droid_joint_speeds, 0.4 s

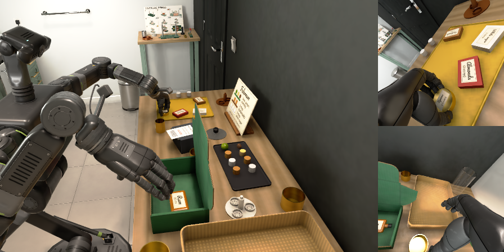R joints 106 69 -57 93 -98 98 -138, 474 -408 315, 7 23 -97, 96 -28 0, 96, tips 15 -12 123, 21 106 124, 4 106 125, -13 107 122, -28 104 102. L joints 96 77 -98 113 52 -93 104, 437 467 21, 0 0 -100, -39 -92 0, 46, tips 16 -15 124, 21 -76 125, 3 -75 125, -13 -69 121, -28 -71 109. Torso joints 253. Base. Camera 577 -878 731, -1 86 -51, 100 -1 -3

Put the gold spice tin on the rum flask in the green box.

[0.00, 0.00, 0.00, 0.00, 0.00, 0.00, 0.00, 0.00, 0.000, 0.000, 0.000, 0.000, 0.000, 0.000, 0.000, 0.000, 0.000, 0.000, 0.000, 0.000, 0.000, 0.000, 0.000, 0.08, -0.01, 0.07, 0.07, 0.07, -0.07, -0.14, 0.68, 0.000, 0.000, 0.000, 0.000, 0.004, -0.001, 0.001, 0.003, 0.000, 0.000, 0.000, 0.000, 0.000, 0.000, 0.000, 0.000, 0.000, 0.000, 0.000]
